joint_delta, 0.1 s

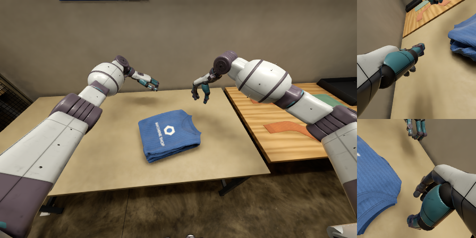R joints 82 47 -60 98 70 -74 9, 748 -193 210, -14 -7 -99, 80 58 -16, 49, tips 21 23 154, 30 92 155, 6 92 155. L joints 89 16 -47 31 89 -78 -76, 945 151 143, 2 -9 -100, -19 98 -9, 0, tips 83 -118 98, 33 -100 130, 7 -105 138. Torso joints 505. Base. Head -5 48. Camera 178 -7 672, 67 -6 -74, -9 -100 0

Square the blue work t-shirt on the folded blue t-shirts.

R530434475439467447543494t500505499i500495498m500498499 Lt500500500i500500500m500500500 B500500500
